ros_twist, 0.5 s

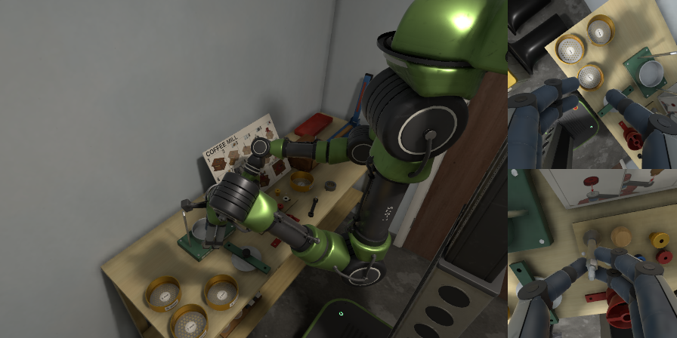R 569 57 905, 0 0 -100, -9 -100 0, 2, tips 0 -12 145, 12 11 147, -12 5 145. L 401 397 1156, 26 15 -95, 75 -65 10, 30, tips 0 24 146, 12 -23 147, -12 -23 147. Base. Camera -13 707 1765, 51 -59 -62, -76 -65 -1

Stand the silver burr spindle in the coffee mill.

right_twist: {linear: {x: 0.002, y: -0.019, z: 0.082}, angular: {x: 0.00, y: -0.05, z: 0.00}}
right_gripper: {position: 0.000}
right_thumb: {thumb_x: 0.000, thumb_y: 0.004, thumb_z: -0.002}
right_index: {index_x: 0.000, index_y: -0.005, index_z: -0.002}
right_middle: {middle_x: 0.000, middle_y: -0.003, middle_z: -0.001}
left_twist: {linear: {x: 0.000, y: 0.000, z: 0.000}, angular: {x: 0.00, y: 0.00, z: 0.00}}
left_gripper: {position: 0.030}
left_thumb: {thumb_x: 0.000, thumb_y: 0.000, thumb_z: 0.000}
left_index: {index_x: 0.000, index_y: 0.000, index_z: 0.000}
left_middle: {middle_x: 0.000, middle_y: 0.000, middle_z: 0.000}
cmd_vel: {linear: {x: 0.000, y: 0.000}, angular: {z: 0.000}}
